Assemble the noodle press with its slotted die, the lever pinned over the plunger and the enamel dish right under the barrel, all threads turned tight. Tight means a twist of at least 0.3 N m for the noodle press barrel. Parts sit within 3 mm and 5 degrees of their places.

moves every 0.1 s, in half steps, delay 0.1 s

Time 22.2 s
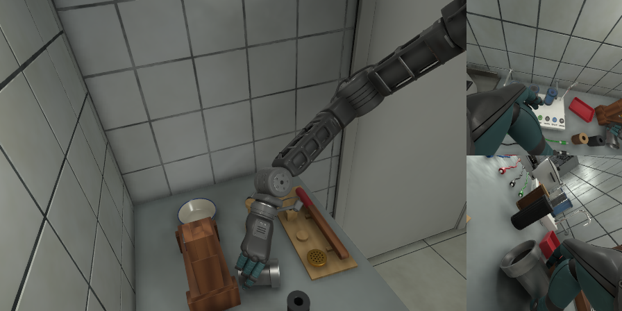C534 R491653356457589488492483402036t515512624i515582625m506544574r490540566e576585440 L547567252490574566575462554096t515512623i521394624m504394625r487393622e647571219

Rt500503500i500495500
Rt500504500i500495500
Rt500502500i500498500
Rt500506499i500494499m500500498r500500498
Rt501511499i501490499m500500497r500500497
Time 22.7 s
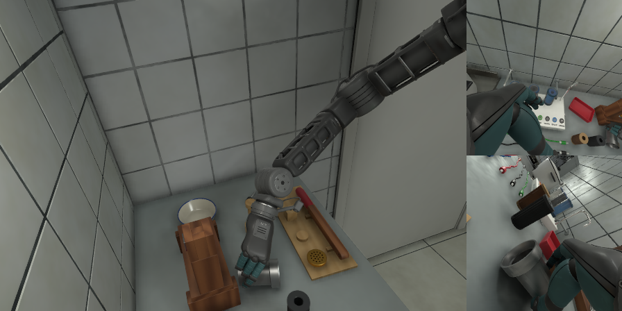C534 R491653356455589488492483402031t515514624i515577625m506544574r490540566e577585440 L547567252490574566575462554096t515512623i521394624m504394625r487393622e647571219

R500492500503500500500i501489499m500500497
R503480500506500500500t501512499i502488499m500500497r500500497
R507462496509500498500i501487498m500500497r500500497
R512450495511500498500t500513498i501488498m500500497
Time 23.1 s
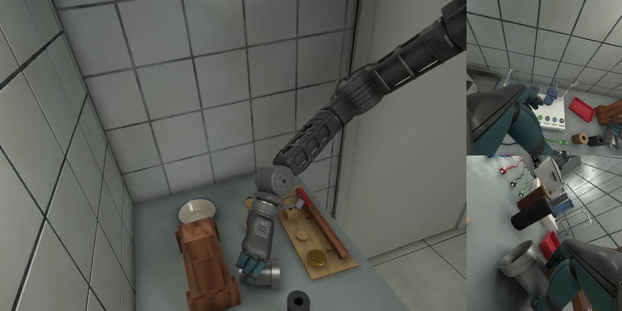C534 R492651356456589491492485401030t516515624i516576626m506544570r490540562e576585441 L547567252490574566575462554096t515512623i521394624m504394625r487393622e647571219

R519442494514500498500m500500497r500500497
R526440496516500497500
R523436499512504495500t500512498m500500497r500501497
R513428502509508492500
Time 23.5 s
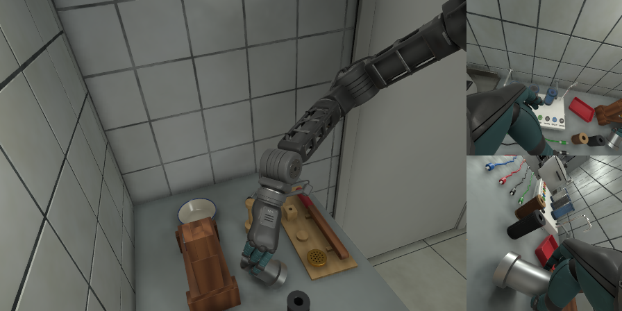C534 R497640355457590500491496400030t516515624i515576626m506544567r490540559e575580445 L547567252490574566575462554096t515512623i521394624m504394625r487393622e647571219

R493418514502512485500m500500497r500501498
R477410525497518479500
R459412539493522474500
R442416543492524473500m500501499r500501499
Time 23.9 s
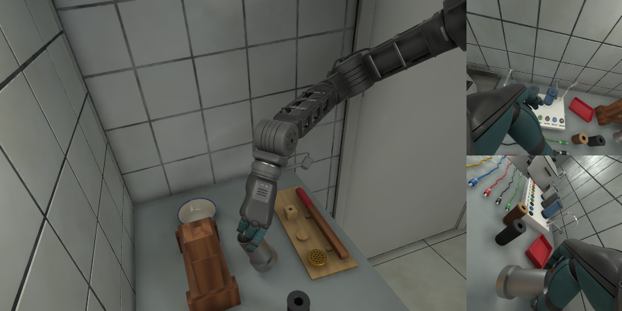C534 R495623359468595505480498402030t516515624i515576626m506544564r490541557e572575447 L547567252490574566575462554096t515512623i521394624m504394625r487393622e647571219

R424426538492524473500
R415440527493524474500
R413458510493522477500
R414472496493520480500
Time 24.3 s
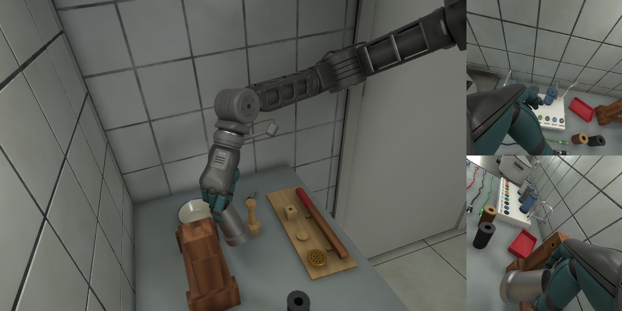C534 R480610366488599503463499407030t515515624i515576626m506545563r490542556e564569442 L547567252490574566575462554096t515512623i521394624m504394625r487393622e647571219

R427488487495516486500
R447500485496512490500
R471512488499506493500
R486518493
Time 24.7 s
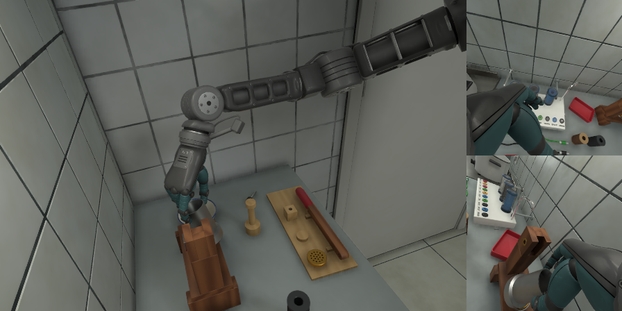C534 R467608364500600500454500411030t515515624i515576626m506545563r490542556e556565427 L547567252490574566575462554096t515512623i521394624m504394625r487393622e647571219

R493516498
R497512500
hold
R500500500
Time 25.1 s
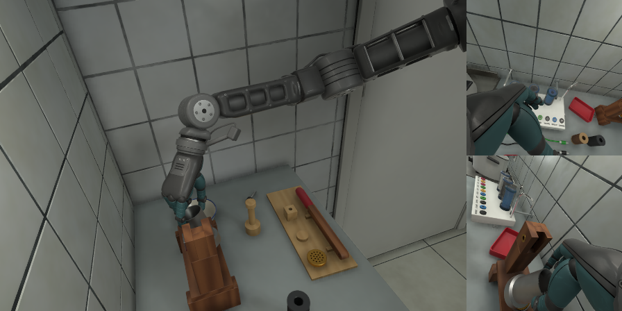C534 R466612363500600500453500412030t515515624i515576626m506545563r490542556e555565424 L547567252490574566575462554096t515512623i521394624m504394625r487393622e647571219

hold
hold
hold
hold
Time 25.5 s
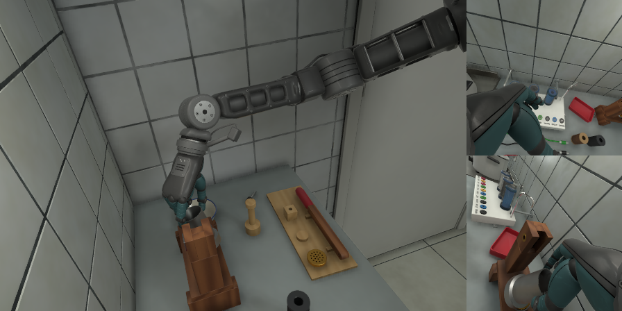C534 R466612363500600500453500412030t515515624i515576626m506545563r490542556e555565424 L547567252490574566575462554096t515512623i521394624m504394625r487393622e647571219

R497496500
R497494500
hold
hold
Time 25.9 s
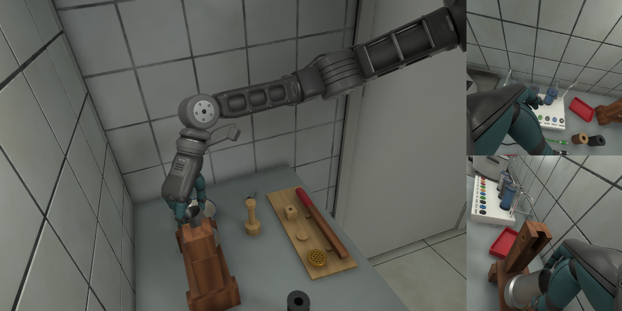C534 R465612363500600500453500412030t515515624i515576626m506545563r490542556e555565424 L547567252490574566575462554096t515512623i521394624m504394625r487393622e647571219

hold
R496498501t501514498i501487497r500501500
R493500504t501515498i501485497
R488502505
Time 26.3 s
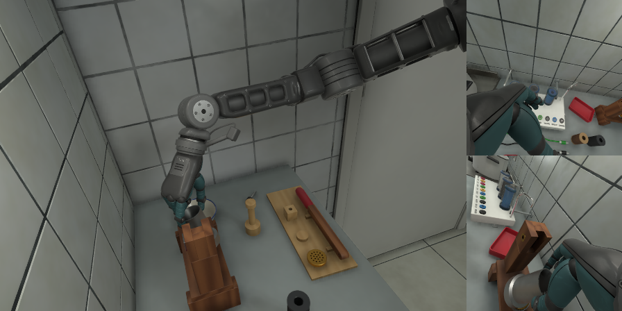C534 R465612363500600500453500412030t515515624i515576625m506545563r490543556e555565423 L547567252490574566575462554096t515512623i521394624m504394625r487393622e647571219

R484504506t501516498
R481504506
R480504507
R484506506
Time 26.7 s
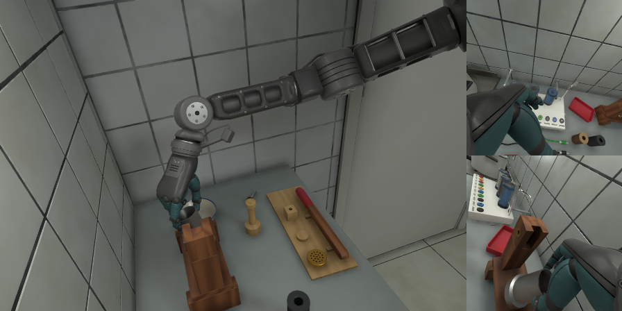C534 R462613365500600500453500412030t515515624i515576625m506545563r490543556e553563420 L547567252490574566575462554096t515512623i521394624m504394625r487393622e647571219

R491510505
R498510501
R505508496
R510504494
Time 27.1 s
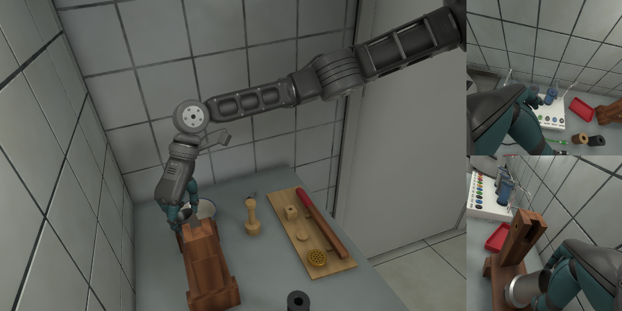C534 R460616365500600500453500412030t515515624i515576625m506545563r490543556e553563418 L547567252490574566575462554096t515512623i521394624m504394625r487393622e647571219

R514502495
R516504494
R516502494
R513502494
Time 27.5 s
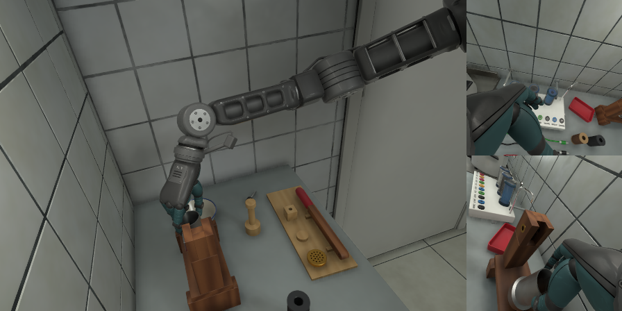C534 R463617364500600500453500412030t515515624i514576625m506545563r490543556e554565420 L547567252490574566575462554096t515512623i521394624m504394625r487393622e647571219

R512502495
R509502495
R506502498499504498500
R501500502500520500500e506502522
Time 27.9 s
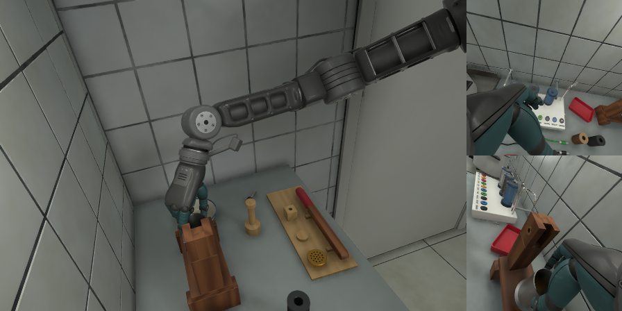C534 R466618363500600500453500412030t515515624i515575625m506545563r490543556e555567422 L547567252490574566575462554096t515512623i521394624m504394625r487393622e647571219

R498500501500536500500
R498500501500546500500
R500498500500546500500
R500498500500528500500
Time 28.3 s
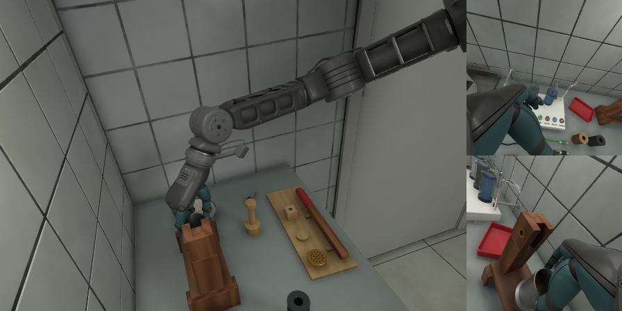C534 R466618363500600500432500427030t514515624i515576625m506545563r490543556e557568427 L547567252490574566575462554096t515512623i521394624m504394625r487393622e647571219

hold
R498498501499502498500
hold
R501500502500504500500
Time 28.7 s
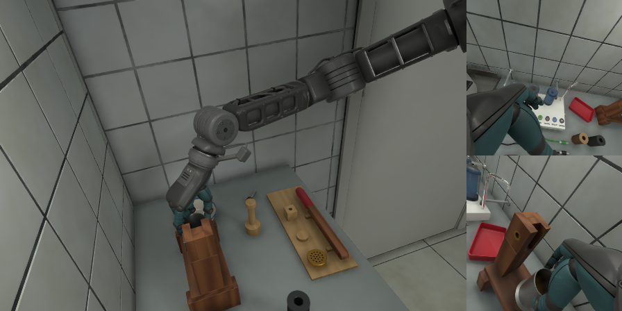C534 R466618363500600499426500433030t514515624i515576625m506545563r490543556e558569428 L547567252490574566575462554096t515512623i521394624m504394625r487393622e647571219

R501500502500522500500t502517497i502484497
R501500502502546499500
R501500502502568499500
R500500500500582500500t502515498i502483497
